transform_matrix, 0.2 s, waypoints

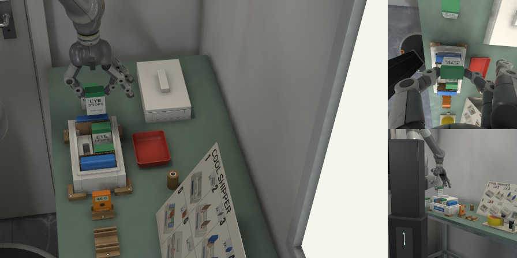R 446 -39 204, 2 -1 -100, 86 -51 2, 48, tips 0 -38 176, 30 106 172, 0 34 178, -30 96 176. Base. Camera -331 -1225 1394, 51 51 -69, 74 -67 4
matrix: 0.510 0.860 0.024 0.446 0.860 -0.510 -0.008 -0.039 0.005 0.025 -1.000 0.204; gripper: 0.048; thumb: 0.000 -0.038 0.176; index: 0.030 0.106 0.172; middle: 0.000 0.034 0.178; ring: -0.030 0.096 0.176
base: 0.000 0.000 0.000

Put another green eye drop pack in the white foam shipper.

matrix: 0.511 0.859 0.020 0.427 0.860 -0.511 -0.013 -0.082 -0.001 0.023 -1.000 0.204; gripper: 0.034; thumb: 0.000 -0.030 0.174; middle: 0.000 0.023 0.175
